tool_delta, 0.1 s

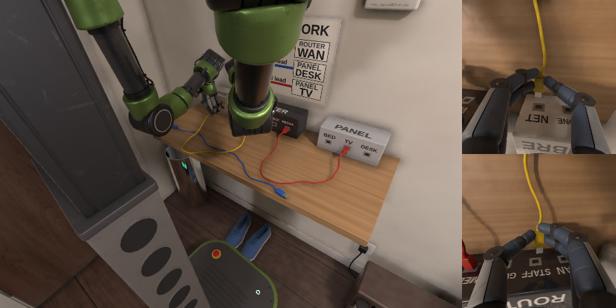R 34 547 805, -9 99 5, -83 -11 55, 6, tips 0 -13 143, 12 6 145, -12 14 146. L -134 547 937, 7 99 -7, -73 10 67, 8, tips 0 15 144, 12 -8 146, -12 -13 146. Base. Camera 1419, -6 65 75, 100 9 0

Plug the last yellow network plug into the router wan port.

R500500501500500500494t500510496i500494497m500490496 L491501501502502497492t500488496i500510496m500510496 B500500500
